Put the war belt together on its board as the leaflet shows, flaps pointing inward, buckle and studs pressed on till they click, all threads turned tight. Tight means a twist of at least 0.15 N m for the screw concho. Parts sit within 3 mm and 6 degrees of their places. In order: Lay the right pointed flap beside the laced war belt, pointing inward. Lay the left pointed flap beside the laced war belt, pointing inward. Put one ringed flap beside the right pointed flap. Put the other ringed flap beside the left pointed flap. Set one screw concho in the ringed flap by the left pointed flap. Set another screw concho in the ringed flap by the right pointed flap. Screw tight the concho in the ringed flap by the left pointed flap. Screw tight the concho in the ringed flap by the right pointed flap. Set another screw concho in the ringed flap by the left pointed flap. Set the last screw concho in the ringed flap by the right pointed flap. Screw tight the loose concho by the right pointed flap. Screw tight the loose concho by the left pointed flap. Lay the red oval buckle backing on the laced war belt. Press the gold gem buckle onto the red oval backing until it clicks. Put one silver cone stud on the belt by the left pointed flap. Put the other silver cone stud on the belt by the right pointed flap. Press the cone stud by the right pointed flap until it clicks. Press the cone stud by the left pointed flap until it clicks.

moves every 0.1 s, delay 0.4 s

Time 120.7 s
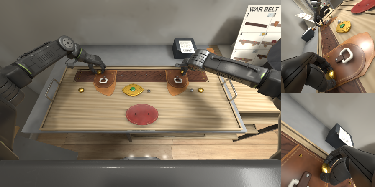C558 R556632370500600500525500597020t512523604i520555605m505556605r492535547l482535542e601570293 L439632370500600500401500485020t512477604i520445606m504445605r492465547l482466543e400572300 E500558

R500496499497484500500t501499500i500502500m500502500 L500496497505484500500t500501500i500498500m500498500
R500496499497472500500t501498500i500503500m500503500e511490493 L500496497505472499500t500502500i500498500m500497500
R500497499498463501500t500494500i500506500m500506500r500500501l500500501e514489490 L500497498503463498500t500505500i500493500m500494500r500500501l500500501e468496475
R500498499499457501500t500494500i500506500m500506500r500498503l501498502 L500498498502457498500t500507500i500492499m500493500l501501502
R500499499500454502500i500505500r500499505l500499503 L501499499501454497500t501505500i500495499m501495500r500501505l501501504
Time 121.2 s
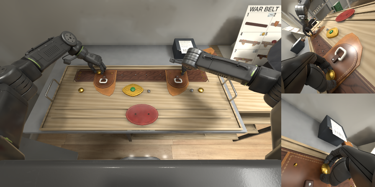C558 R556631370500600499541501591024t512520605i520557605m505557605r492535547l482535542e599570295 L439631370499600502400499503024t512479604i520443606m504443605r492465547l481466543e401572300 E500558

R501500498500453502500l500499505 L501499499501453497500r500501504
R501499499501453502500r500500502l500499504 L501498498501453496500
R501498500501454502500r500500502 L501498498501454496500r500500502l500500501
R500498500501454502500i499500500l501499502 L502498498501455496500l500500501
R500498501501454503500r500500502 L502498499501455497500r500500502l500500501
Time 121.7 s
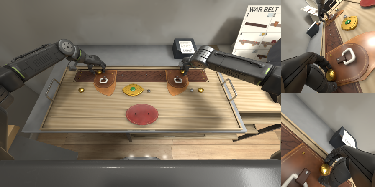C558 R556631370501600496488504599037t513514605i521564605m505564605r492534551l482534545e605566291 L438631370498600504413500451038t512485605i520435605m505436605r492466551l482467546e390570291 E500558

R500498500501454503500 L501499499502454497500l500500501
R499498500501453503500r500500502 L501498500502453497500r500500502l500500501e507511504
R498499499501453503500 L500498500502452497500l500500502
R499499499501453503500 L500498500502452498500
R499499498501454502500t500503500i500498500m500498500l500501501 L500499500501454498500t500497500i500503500m500503500
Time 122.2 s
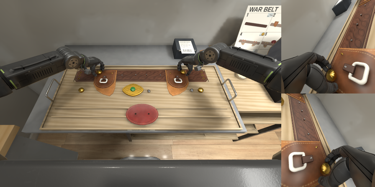C558 R556631370501600496426504567038t513514605i520564605m505564605r492534554l482532549e603567292 L438631370499600503466503406038t513486605i520435605m505436605r492466554l482467548e386569288 E500558

R499500498502460501500t500505500i500496500m500496500 L500501500498460499500t500495500i500505500m500505500e523510519
R499502498503468500500t500505500 L500502500495468500500t500495500m500505500e522503520
R499501498503480500500t500505500i500496500m500496500 L500502499495479500500t500495500i500505500m500505500
Rt500504500i500496500m500496500 Lt500496500i500505500m500505500
Rt500504500i500496500m500496500 Lt500496500i500505500m500505500
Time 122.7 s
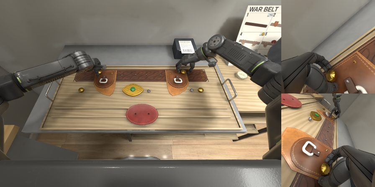C558 R556631370500600497401500514036t513515605i520563605m505563605r492534556l482533550e592572301 L439631370500600505525504403036t513485605i520437605m505437605r492466555l482467550e392574292 E500558

Rt500504500i500496500m500496500 Lt500496500i500503500m500501500
Rt500502500i500496500m500496500 Lt500498500i499500500
Rt500502499i501500500m500499500 Lt500495498i499503499m500504498
Rt500508498i500498499m500498499r500500499l500500499 Lt501490497i499507498m500507497r500500498l501500498
Rt501514496i499495498m500495498r500500497l500500498 Lt501486496i499509498m499509497
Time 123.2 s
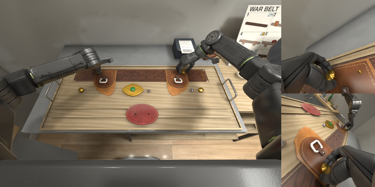C558 R556631370500600500400500491023t513521605i520557605m505557605r492534556l482533550e588572303 L439631370500600500547500412023t513478605i521443606m506443606r492466555l482467550e396573296 E500558

R501500498t501515496i499493499m500494498 Lr500500497
Rt501515496i499493499m500493498l501500498 Ll501500498
Rr500500498l501500498 Lr500500498
Ri499492498r500500498 Lr500500498l500500498
Rr500500498l500500498 Lr500500498l500500498
hold
Rr499500498l500500498 Lr500500498l500500498
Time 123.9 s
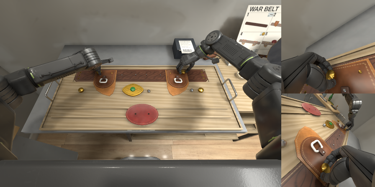C558 R556631370500600500400500492020t513524604i520557605m505556605r492534552l483533547e588572303 L439631370500600500547500412021t513477604i520444605m505444605r492467552l483467547e396574296 E500558

R500499497500505500500e504497498 L500499499500505501500
R500499497500514500500 L499499499500515501500
R500499498500523500500t502514496r500501498l500501498 L499499498500523500500r499499499l500499499
R500499498501529500500 L499499498500529500500
R500499498501531501500 L500499498500531500500e486491490
R500499498501532501500 L500499499500532500500t498487496r500499499l500499499
R500499498500532501500 L500499499500531499500
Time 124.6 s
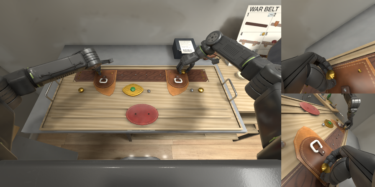C558 R556631370500600500400500500020t511524604i520556605m505556605r491534549l482533545e591571301 L439631370499600500539500408021t514477604i520444605m505444605r492467549l482467544e394573294 E500558

R500499498500532501500t504514496r500501499l500501499e517491487 L500499499501531499500
R500499499500532501500 L499499499501531499500
R500499499501531501500 L499499498500532500500
R500499498501531501500 L499499498500532500500
R500499498501531501500 L500499499500532500500t498488496r500499499l500499500
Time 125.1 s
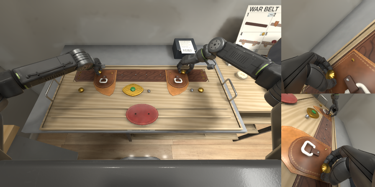C558 R556631370501600500409501542020t512524604i520556605m505556605r492535548l482534543e601569293 L439631370499600499496499400020t514477604i520444605m504444605r492465548l482466543e389569291 E500558

R500499498500531501500 L500499499501531499500
R499499498500531500500 L500499499501531499500
R499499498500532500500 L500499499500532499500
R499500499500532500500 L500499499500532500500
R499499499501532501500 L500499499500532500500
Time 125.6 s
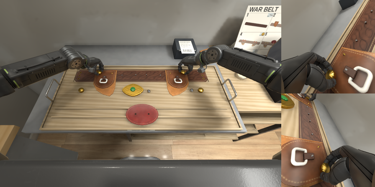C558 R556632370500600500436500577020t513524604i520557605m505556605r492536547l482535542e606565290 L439632370499600500453499412020t513476604i520444605m504443605r492465547l482465543e387567290 E500558

R499499499501532500500 L500499499500532500500
R500499499501532500500e492507507 L500499499500532499500
R500499500501532500500 L500499499500531499500
R499499500500531500500 L500499499500531499500
R499499500500531500500 L500499499500531500500
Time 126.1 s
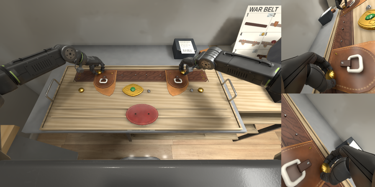C558 R556632370500600500476500597020t513524604i520557605m505555605r492536547l482535542e606566290 L439632370499600500420499440020t512477604i520444605m504444605r492464547l482465543e391570293 E500558

R500499500500532500500 L500499499500532500500e529500522
R500499499500532500500 L501499499500532500500
R500499499500526500500t501507499i499496499m500497499 L501498499500526500500t500494499i499504499m501504499
Rt499500500i500499500m500500501 Lt500499500i500499500m500500501
R500498499499502500500t500499500i500501500m500501500e497497504 L500497498502502501500t500501500m500499500
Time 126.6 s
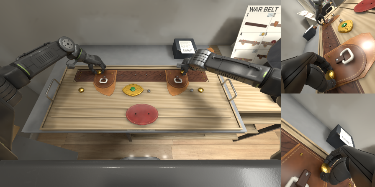C558 R556632370500600500520500598020t513523604i520556605m505555605r492536547l482535542e602569293 L439632370500600500402500481020t512477604i520445605m504444605r492464547l482465543e399572299 E500558

R499496499497490500500t500499500i500502500m500502500e502492501 L500496498505489501500t500501500i500498500m499498500
R499496499497478500500t501499500i500503500m500502500 L500496497505477500500t499501500i500498500m500497500
R499496499498467500500t500498500i500503500m500503500 L500497497504467499500t500502500i500497500m500497500
R500498498499459501500t500493500i500506500m500508500r500500502l500499503 L500498498502460498500t500507500i500493500m500494500r500500502l500502502
R501499498500455502500m500508499r500499503 L500499498501456497500t500506500r500501503l500501502e473492479
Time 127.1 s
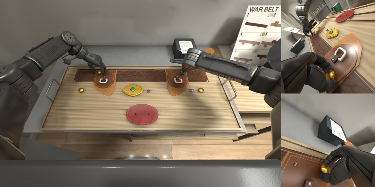C558 R556631370500600500544500590023t513521605i520557606m505556606r492536547l482535542e599569295 L439631370500600501400500505024t513479604i520443605m505442606r492464547l482465543e403572302 E500558

R501499499500454502500m500505500r500498506l501498505 L500499499501454497500m501496500r500502506l501502505
R501499499500454502500m500501500r500499505l500499502 L501499498501453497500l500501503
R501498500501454502500r500500503l500500501 L501499498501454497500r500500503l500500501
R501498500501454502500r500500502l500500501 L502499498501454496500r500500502l500500501
R501498501501454502500r500500502 L502498498501454496500r500500502
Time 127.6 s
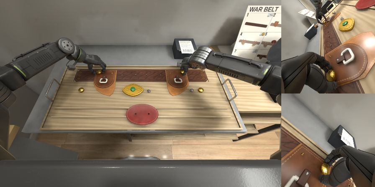C558 R556631370501600496495504600037t513515605i520564606m505565605r492535549l482534545e605566291 L438631370498600504410500457036t512485604i520436606m504436606r492465549l481466545e390569292 E500558

R500498501501454503500 L502498499502454496500
R499499500501453503500l500500501 L501498500502453497500l500500501
R499498499501453503500r500500501l500500501 L500498501502453497500r500500501l500500501
R498499499501453503500l500500501e471510523 L499499500502453498500l500500501
R498499498500453502500l500500501 L499499500501453498500e518513514
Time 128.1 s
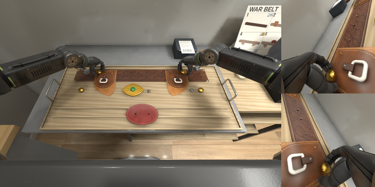C558 R556631370501600496431504572038t513514605i520565606m505565605r492534555l482533548e604566292 L438631370499600503461503408038t512486604i520435606m505435606r492466555l482467548e386567289 E500558

R498499499501457502500t499505500i500494500m500495500l501500501 L500499500500456499500t500495500i500505500m500506500l501500501
R499500498503463501500 L500501500497463499500
R499501498504474500500t500505500i500494500m500495500 L500502499495473500500i500506500m500506499
R500501498503485500500t500505500i500494500m500495500 Lt500496500i500506500m500506499
Rt500505500i500494500m500495500 Li500506500m500506500
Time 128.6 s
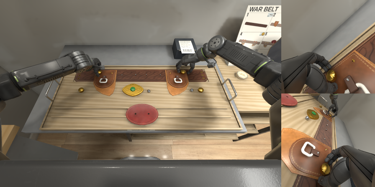C558 R556631370500600497402501521038t513514605i520564606m505565605r492534555l482533549e593570300 L439631370500600505519504402038t512486604i520435606m505435606r492466555l482467549e391572292 E500558

R500500498t500505500i500494500m500495500 L500500499t500496500i500506500
R500500498500505499500t500501500i499498500m500499500 L500500499500505500500t500496500i500501500m500499500
R500500498500515499500t500507498i499496498m500497498r500500499 L500500499500514500500t501497499i499503499m500502499
R500500498500524500500t501513497i499494498m500495498r500500497l500500498 L500500498500523500500t501491498i499506498m500505498r500500498l500500499
R501499499500529500500t502517495i499492497m500493497 L500500499500529500500t501486496i499509497m499508497l500500498e487492491
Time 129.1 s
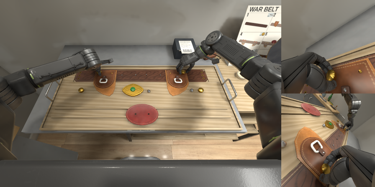C558 R556631370499600500400499491023t513521605i520556606m505557606r492534556l483533550e588571303 L438631370500600500546500411024t512480604i520443606m506444606r492466556l482467550e396574295 E500558

R501499499501531501500t502515496l500500498 L501499499500531500500i499510497r500500497
R500499499501531501500t502515496i498492498m499492498r500500498l500500498 L501499498500532500500t501486496m500508497l500500498
R500499499501531501500m499492497r500500498e520493485 L500499498500531500500r500500498l500500498
R500499498500531501500r500500498l500500498 L500499498500531500500r500500498
R500499499500531501500 L500499498500531500500r500500498l501499498
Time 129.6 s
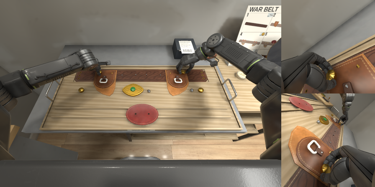C558 R556632370501600500401501517020t512523604i520554605m506556605r492534553l482533548e596571298 L439632370500600500523500403020t513478604i520445605m505445605r492466554l482467548e392572293 E500558

R501499498500531501500r500500498l500501498 L501499498500532500500
R501499498501531501500 L501499498500532499500r500500498l500499498
R501499498501531501500 L500499498500532499500
R501499498501531501500r500501498l500501499 L500499498500531499500r500500498l500500498
R501499498500532500500 L501499498500531500500
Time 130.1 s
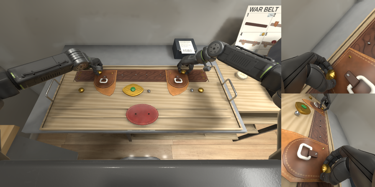C558 R556632370500600500418500558020t512523605i520554605m505556605r492534551l482533545e604567291 L439632370499600500479500402020t513477604i521444605m506445605r492466551l482466545e388569290 E500558

R501499498500532500500 L501499498500532500500
R501499498500532500500e498498503 L501499497500532500500i498510497r499499499l500499499
R501499499500532500500i499491497r499501499l500500499 L501499497500532499500
R501499499501532500500 L501499497500532499500
R501499498501532500500 L501499497500532500500e517506514
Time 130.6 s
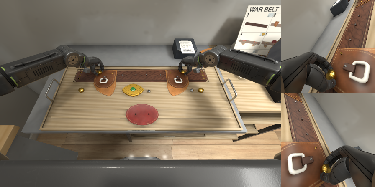C558 R556632370500600500451500587020t512523604i520555606m505556605r492535548l482535543e606565289 L439632370499600500439499421020t513477604i521444605m506445605r492466548l482466543e388568290 E500558

R501499498501532500500 L501499497500532500500t501487497r500499499
R501499498500532500500 L500499497500532500500
R501499498500532500500 L500499497500532500500
R501499499500531500500 L500499497500532500500
R501499499500531500500 L500499497499532500500
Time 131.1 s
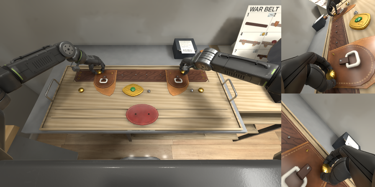C558 R556632370500600500494500600019t513523604i520555605m505556605r491535547l482535543e605566290 L439632370499600500411500455020t512477604i520444605m506445605r491465547l482465542e393571294 E500558

R501499499500526500500 L500499497499526500500
R501499498500517500500 L500499497499517500500
hold
hold
hold
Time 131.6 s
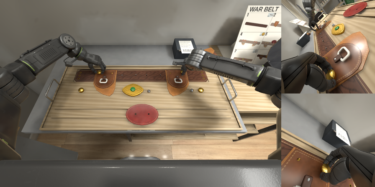C558 R556632370500600500537500593020t513523605i520554605m505556605r491535547l482535543e599570295 L439632370500600500400500499020t512477604i520444605m506445605r491465547l482465542e404572302 E500558

hold
hold
R500498499500498500500t499511497i499494499m500495499r500501500 L500498497500499501500t501490497i499507498m500506498r500499500
R500498499500496500500t500504499i500498499m500498499r500501500 L500498497501496501500t500497499i500502499m500502499r500499500
R501496499499490500500t500499500i500501500m500501500r500499500 L500497497503490500500t500501500i500499500m500499500r500501500
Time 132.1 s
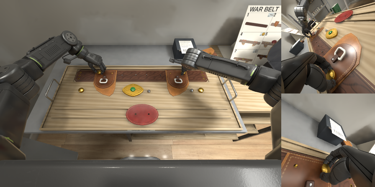C558 R556632370500600500547500588020t513523605i520554605m505555605r491535547l482535543e598570295 L439632370500600500400500509020t512477604i520445605m506445605r491465547l482465542e406572303 E500558

R501496499497482500500t500499500r500499500e507492497 L499495497505482500500t500501500m500499500r500501500e475497484
R501496499497472500500t500499500i500502500m500502500e511489493 L500495497505472499500t500501500i500498500m500498500e468496478
R500497499498463501500t499499500i500502500m500503500 L500496497503463498500t501502500i500498500m500498500e468496476
R500498498499457501500t499495500i500507500m500506500r500500501l500500501 L500498498501457497500t501505500i500494500m500495500r500500501l500501501e471495476
R500498499500454502500t499493500i499509500m500507500r500498502l501498502 L500499498501454497500t501507500i499493500m500492499r500501503l500501503
R501499499500453502500t499495499m500505500r500499505l500499503 L501499498501453497500r500501506l500502505
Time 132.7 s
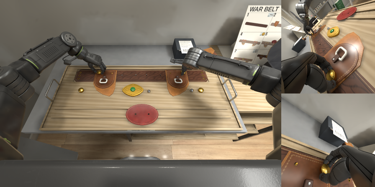C558 R556631370500600498536502593024t514520605i521556605m505557605r491535547l482535542e600568294 L439631370499600503400499497024t511479604i520443605m506443606r492465547l482465542e399571299 E500558

R500498499501452502500i499503500l501499505 L501499498501453497500i500498500m500497500l500500504
R501498500501453502500r500500503l500499504 L502498498501454496500l500500502
R501497501502453503500i500499500r500500502l500499503 L502498498501454496500m500501500r500500502l500500501
R500498501501454503500r500500502l500499502 L502498499502454496500r500500502l500500501
R499498501501453503500 L501498499502454497500
